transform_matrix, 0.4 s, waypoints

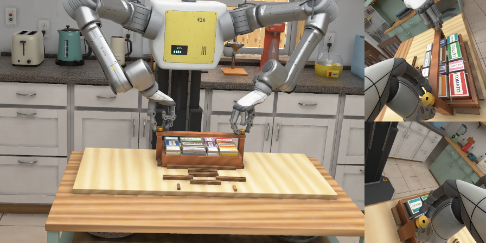R 534 -175 141, 1 1 -100, -49 87 1, 29, tips 15 28 135, 25 73 135, 7 73 135, -11 43 71. L 571 118 139, -1 0 -100, -38 93 1, 28, tips 15 -28 134, 26 -73 135, 7 -73 135, -11 -43 71. Base. Camera 2474 -484 715, -94 19 -27, 18 98 5
right matrix: -0.870 -0.493 0.012 0.534 -0.492 0.870 0.013 -0.175 -0.017 0.005 -1.000 0.141; gripper: 0.029; thumb: 0.015 0.028 0.135; index: 0.025 0.073 0.135; middle: 0.007 0.073 0.135; ring: -0.011 0.043 0.071
left matrix: -0.926 -0.378 -0.010 0.571 -0.379 0.926 0.004 0.118 0.008 0.008 -1.000 0.139; gripper: 0.028; thumb: 0.015 -0.028 0.134; index: 0.026 -0.073 0.135; middle: 0.007 -0.073 0.135; ring: -0.011 -0.043 0.071
base: 0.000 0.000 0.000

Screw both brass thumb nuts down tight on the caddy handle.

right matrix: -0.135 -0.991 -0.002 0.534 -0.991 0.135 0.002 -0.176 -0.002 0.002 -1.000 0.140; gripper: 0.028; thumb: 0.015 0.029 0.134; middle: 0.007 0.072 0.135
left matrix: -0.258 -0.966 0.006 0.571 -0.966 0.258 -0.005 0.116 0.003 -0.008 -1.000 0.141; index: 0.026 -0.072 0.135; middle: 0.007 -0.072 0.135; ring: -0.011 -0.044 0.071
